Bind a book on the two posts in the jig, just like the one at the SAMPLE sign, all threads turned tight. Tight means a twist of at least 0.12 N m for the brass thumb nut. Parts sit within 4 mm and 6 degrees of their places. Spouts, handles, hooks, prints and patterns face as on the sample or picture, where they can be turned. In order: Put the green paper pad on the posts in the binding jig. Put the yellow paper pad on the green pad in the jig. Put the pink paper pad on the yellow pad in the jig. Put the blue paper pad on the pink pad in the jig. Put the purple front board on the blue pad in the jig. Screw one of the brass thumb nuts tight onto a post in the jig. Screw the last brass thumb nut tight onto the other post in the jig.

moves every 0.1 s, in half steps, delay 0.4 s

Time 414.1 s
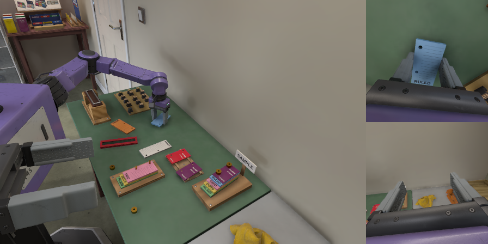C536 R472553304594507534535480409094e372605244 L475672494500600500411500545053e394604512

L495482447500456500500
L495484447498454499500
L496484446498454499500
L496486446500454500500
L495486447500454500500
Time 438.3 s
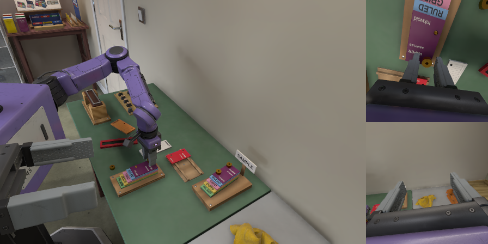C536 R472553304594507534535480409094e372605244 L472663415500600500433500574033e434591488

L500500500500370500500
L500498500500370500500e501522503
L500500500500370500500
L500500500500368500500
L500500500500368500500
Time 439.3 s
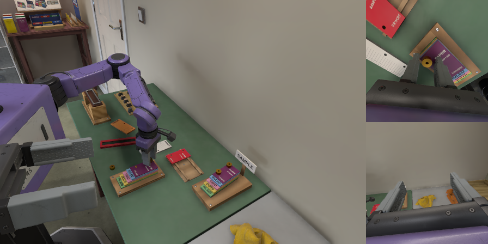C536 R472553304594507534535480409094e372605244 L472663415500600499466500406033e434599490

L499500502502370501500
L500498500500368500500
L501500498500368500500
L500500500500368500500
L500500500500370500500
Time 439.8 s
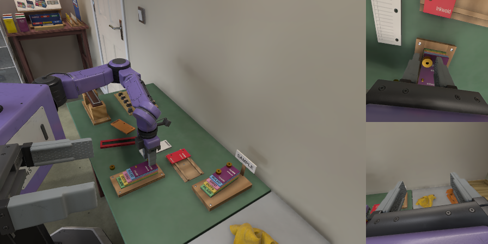C536 R472553304594507534535480409094e372605244 L472663415500600500562500422033e434604490

L500500500500370500500
L500500500500376500500
L500500500500414500500
L500498500500458500500
hold
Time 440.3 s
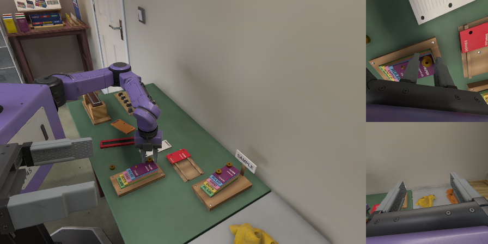C536 R472553304594507534535480409094e372605244 L472663415500600500599500513033e434608490

hold
hold
L500500500500546500479
L500500500500592500500
L500500500500626500500
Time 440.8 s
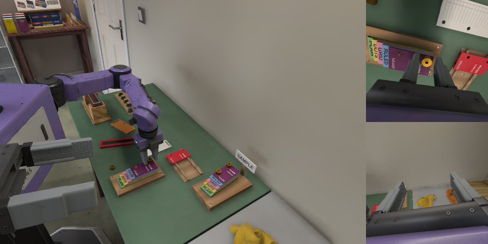C536 R472553304594507534535480409094e372605244 L472663415500600500582500558033e434611490

L500500500500634500500
L500500500500634500500
L500500500500634500504e500482500
L500500500500634500500
L500500500500634500500
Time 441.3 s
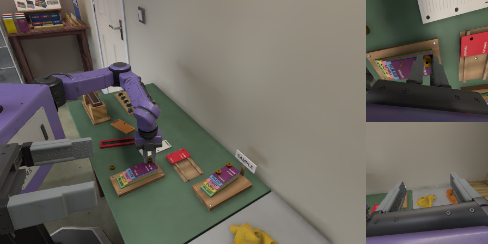C536 R472553304594507534535480409094e372605244 L472663415500600500600500507019e434608490

L500500500500634500500
L500500500500634500500
L500500500500634500500
L500500500500634500500e500486500
L500502500500634500500
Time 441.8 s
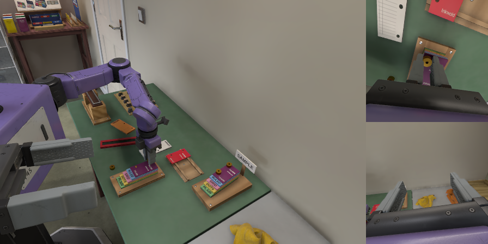C536 R472553304594507534535480408094e372605244 L472663415500600500556500417019e434604490

L500502500500634500500
L500502500500634500500
L500502500500632500500
L500502500500632500500
L500502500500634500500e499486497
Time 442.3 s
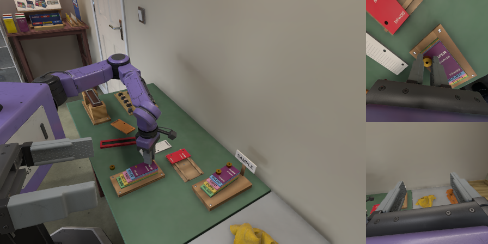C536 R472553304594507534535480409094e371604245 L472663415500600500456500410019e434599490

L500502500500634500500
L500502500500634500500
L500502500500634500500
L500502500500634500500
L500502500500634500500
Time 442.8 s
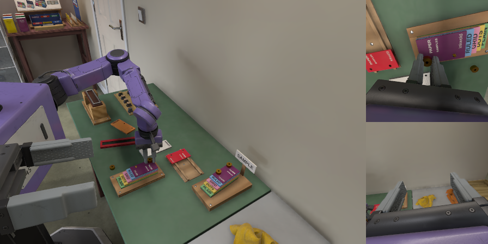C536 R472553304594507534535480409094e371604245 L472663415500600500400500493019e434594489

L500502500500634500500e498490499
L500502500500634500500
L500502500500634500500
L500502500500634500500
L500502500500626500500
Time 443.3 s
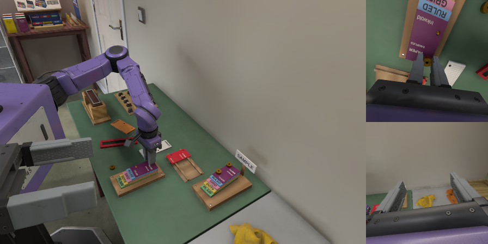C536 R472553304594507534535480409094e372605244 L472663415500600500444500583019e434590488

L500502500500588500500
hold
hold
hold
hold
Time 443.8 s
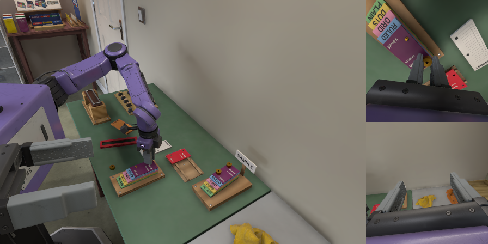C536 R472553304594507534535480409094e372605244 L472663415500600500541500591019e434587487

L500502500500454500514
L500502500500406500500e501516506
L500500500500372500500
L500498500500366500500
L500498500500366500500
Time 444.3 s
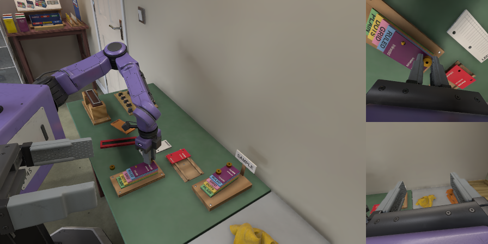C536 R472553304594507534535480409094e372605244 L472663415500600500550499587021e434587487

L500500500500366500500
L500500500500366500500
L500500500498368499500e499520506
L499500502500368500500
L499500502500366500500
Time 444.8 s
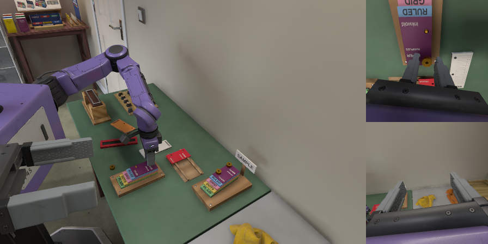C536 R472553304594507534535480409094e372605244 L472663415500600501457499590033e434590488

L500500500500366500500
L501500498501366498500e501524506
L500500500500366500500
L500500500500366500500
L499502502500366500500
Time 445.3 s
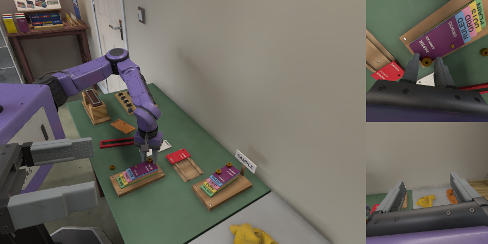C536 R472553304594507534535480409094e372605244 L472663415499600500400499508033e434593489

L500500500500368500500
L500500500500368500500
L500500500500366500500
L500500500500366500500
L500500500500366500500e501522498
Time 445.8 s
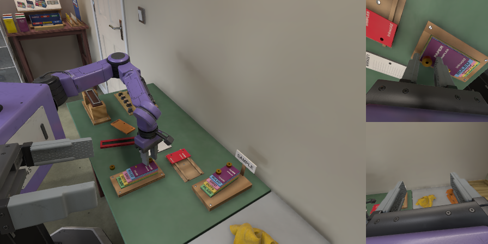C536 R472553304594507534535480409094e372604245 L472663415500600500443500418033e434598490

Re503502499 L500500500500366500500
L500500500502366501500e503526499
L500498500500368500500
L500502500500368500500
L500500500500366500500
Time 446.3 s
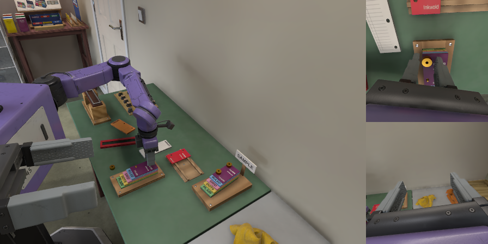C536 R472553304594507534535480409094e372605244 L472663415500600500542499409033e434602490

L500500500500366500500
L500500500500366500500
L500500500500374500500
L500500500500412500500
hold
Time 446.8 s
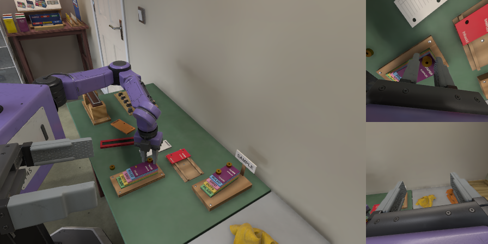C536 R472553304594507534535480409094e372605244 L472663415500600500600500491033e434607490

hold
hold
hold
L500500500500546500479e500498500
L500500500500592500500
